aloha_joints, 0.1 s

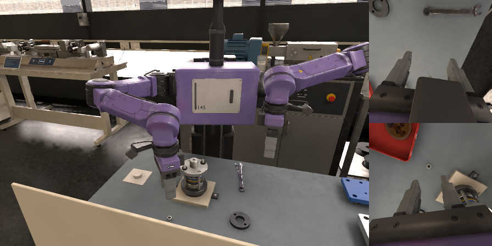R joints 99 38 83 91 -47 -108 -25, 537 -151 112, -1 0 -100, -92 -39 1, 39. L joints 131 50 63 123 -35 -98 -9, 397 157 171, 0 0 -100, -97 26 0, 70. Torso joints 721. Base. Camera 1064 -57 557, -91 -7 -41, -7 100 -2
[2.292, 0.864, 1.107, 2.149, -0.604, -1.718, -0.165, 0.74, 1.736, 0.662, 1.453, 1.596, -0.828, -1.889, -0.441, 0.42, 0.721, 0.000, 0.000, 0.000]

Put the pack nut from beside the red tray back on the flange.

[2.284, 0.866, 1.104, 2.154, -0.618, -1.709, -0.166, 0.74, 1.626, 0.663, 1.466, 1.589, -0.962, -1.812, -0.464, 0.42, 0.725, 0.000, 0.000, 0.000]
